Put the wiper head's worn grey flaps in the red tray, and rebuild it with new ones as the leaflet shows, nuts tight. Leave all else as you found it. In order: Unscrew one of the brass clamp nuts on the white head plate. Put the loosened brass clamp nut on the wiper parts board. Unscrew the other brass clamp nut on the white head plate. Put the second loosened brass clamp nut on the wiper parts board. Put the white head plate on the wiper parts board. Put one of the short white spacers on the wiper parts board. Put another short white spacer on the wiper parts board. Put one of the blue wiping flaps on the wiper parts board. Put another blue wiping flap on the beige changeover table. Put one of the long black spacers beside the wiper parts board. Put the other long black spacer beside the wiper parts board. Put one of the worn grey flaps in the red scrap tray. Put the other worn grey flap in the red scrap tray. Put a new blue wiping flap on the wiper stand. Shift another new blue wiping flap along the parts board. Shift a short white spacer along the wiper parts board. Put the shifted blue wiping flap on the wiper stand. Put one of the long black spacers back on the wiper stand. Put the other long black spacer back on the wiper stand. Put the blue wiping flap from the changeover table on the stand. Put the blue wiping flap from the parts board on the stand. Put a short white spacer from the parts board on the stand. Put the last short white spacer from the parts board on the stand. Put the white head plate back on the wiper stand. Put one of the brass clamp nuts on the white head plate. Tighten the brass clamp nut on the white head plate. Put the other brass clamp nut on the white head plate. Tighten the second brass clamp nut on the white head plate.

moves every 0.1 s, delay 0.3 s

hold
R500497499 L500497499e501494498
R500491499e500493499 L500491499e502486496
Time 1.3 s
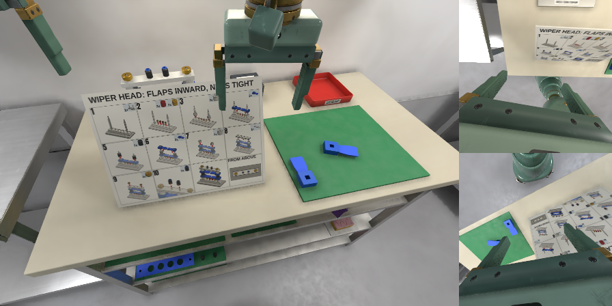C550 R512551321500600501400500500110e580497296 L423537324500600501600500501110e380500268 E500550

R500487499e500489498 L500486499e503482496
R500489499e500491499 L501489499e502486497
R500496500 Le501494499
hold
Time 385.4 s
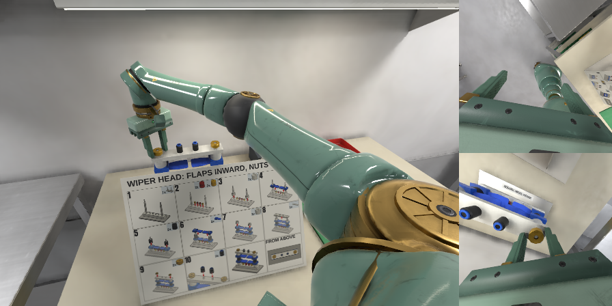C535 R445591381500600501436501423038e508543345 L378542234500600501566500575110e393503165 E451535

R501499500501452501500
R501499500501445501500e502499501
R500499499500443500500
R500500499500443500500
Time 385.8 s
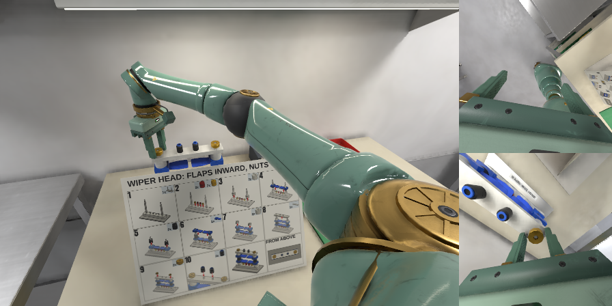C535 R445591381500600500480500402038e509542346 L378542234500600501566500575110e393503165 E451535

R500500500500443500500
R501500500501443500500
R500499500501444501500
R501499500500444501500
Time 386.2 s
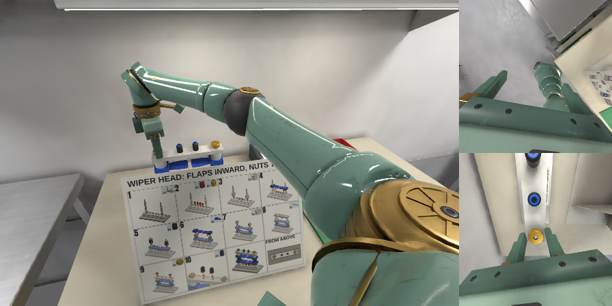C535 R445591381500600500553500415038e508541346 L378542234500600501566500575110e393503165 E451535

R501499499500443500500
R500499499500443500500
R500499500500443501500
R500499500500443501500
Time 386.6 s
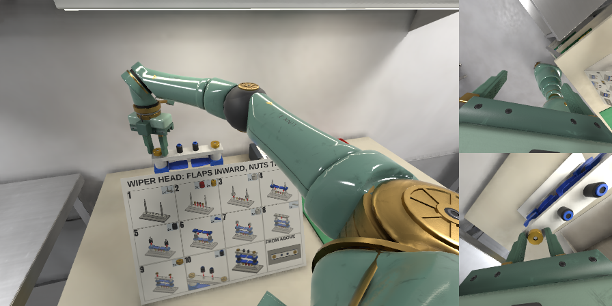C535 R445591381500600500599500484038e508539346 L378542234500600501566500575110e393503165 E451535

R501499500501443501500
R500499499501443501500
R500500500500444500500
R500500500500444500500
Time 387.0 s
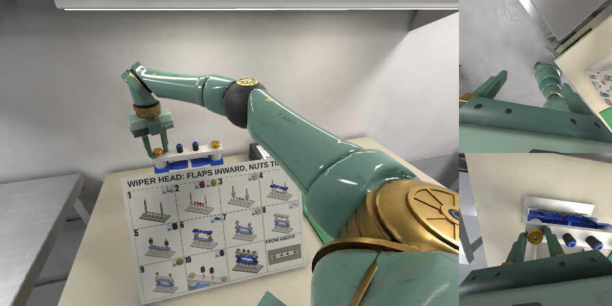C535 R445591381500600500569500572038e509536345 L378542234500600501566500575110e393503165 E451535

R500499500500443500500
R501499500500443501500
R501499499500443501500
R501500499500444500500
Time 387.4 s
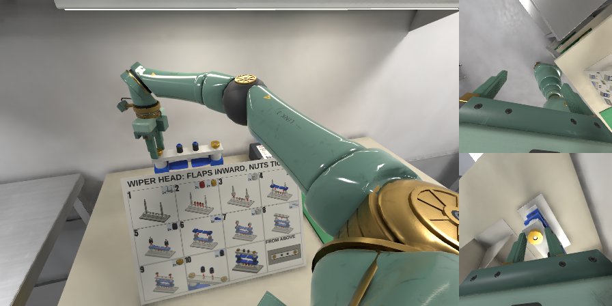C535 R445591381500600500502500600038e508535345 L378542234500600501566500575110e393503165 E451535

R500500500500444500500
R500499500500443501500
R501499500500443501500
R501499500500448500500
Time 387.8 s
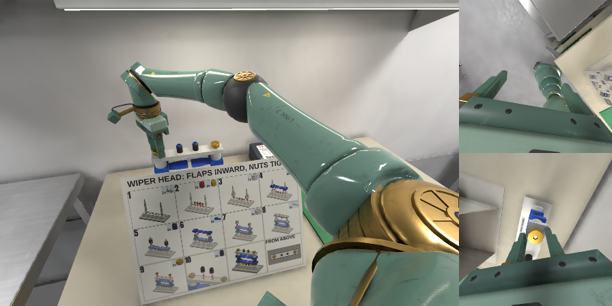C535 R445592381500600500426500567038e508534345 L378542234500600501566500575110e393503165 E451535

R500499500500458500500
R500500499500472500462
R501500499500487500500
hold
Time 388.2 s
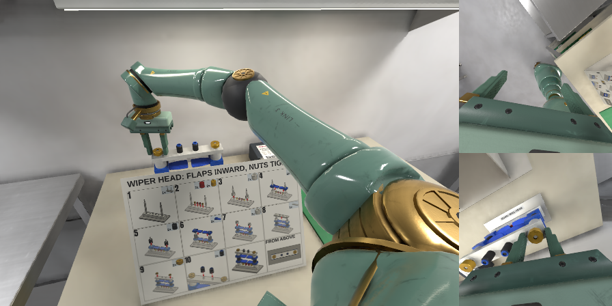C535 R445591381500600500401500486038e507532345 L378542234500600501566500575110e393503165 E451535

hold
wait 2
R501499500500514500500
R501500500500530500500
R501500500500544500500
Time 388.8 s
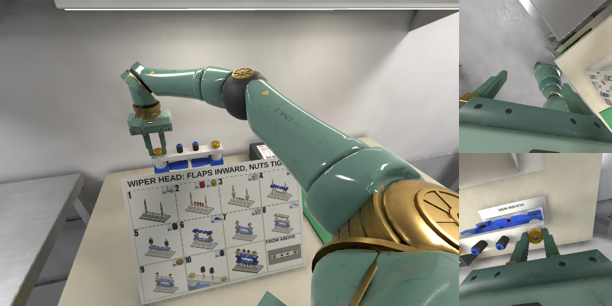C535 R445591381500600500403500475028e508532345 L378542234500600501566500575110e393503165 E451535

R500499500500552500500e502505501
R500499500500556499500
R500499500500557499500
R500499500500557500500
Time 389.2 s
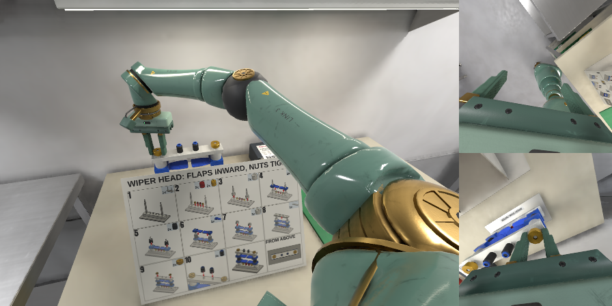C535 R445591381500600500403500525028e508533345 L378542234500600501566500575110e393503165 E451535

R500500500500557500500
R500500500499557500500
R500500500499557499500
R500499500499557499500
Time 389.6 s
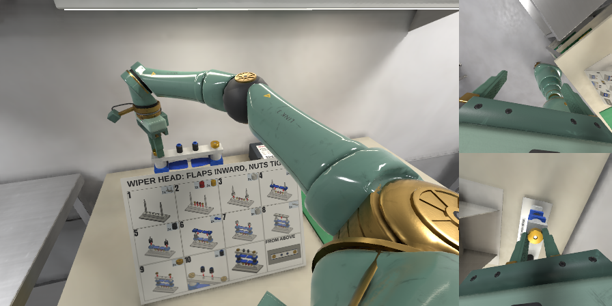C535 R445591381500600500446500584028e508534345 L378542234500600501566500575110e393503165 E451535

R500499500500556500500
R500499500500556500500
R500499501500557500500
R500499501500557500500
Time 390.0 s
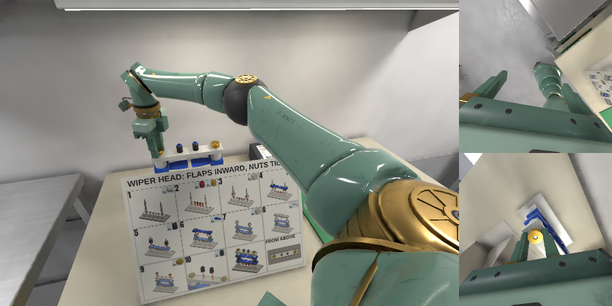C535 R445591381500600500538500592028e508536346 L378542234500600501566500575110e393503165 E451535

R500499501500557500500
R500499501500558500500e498507501
R500499501499558500500
R500499501499557499500
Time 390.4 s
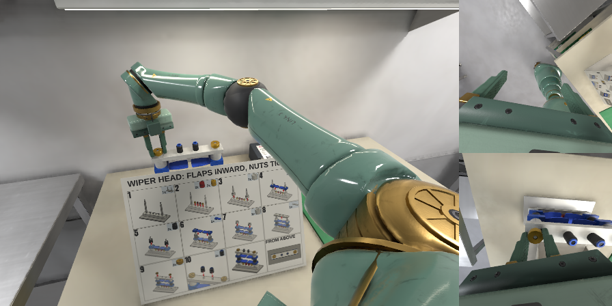C535 R445591381500600500595500532028e509537346 L378542234500600501566500575110e393503165 E451535

R501499501500558499500
R501499501500558499500
R501499501500558499500
R501499501500559500500
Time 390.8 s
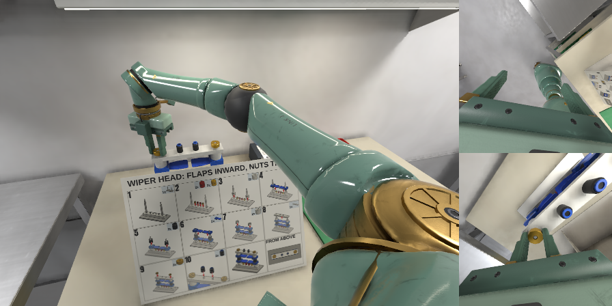C535 R445591381500600500591500459028e509539346 L378542234500600501566500575110e393503165 E451535

R501499501499559500500
R501499500499559500500
R500500500500557499500
R500500501500549499500
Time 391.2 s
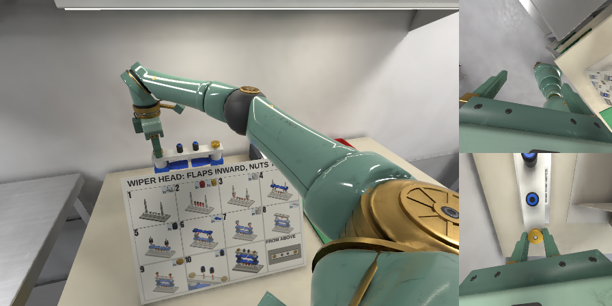C535 R445591381500600500520500402029e509541346 L379542234500600501566500575110e393503165 E451535

R500500501499538500500
R501500500499522500500
R501500500500508500500
hold
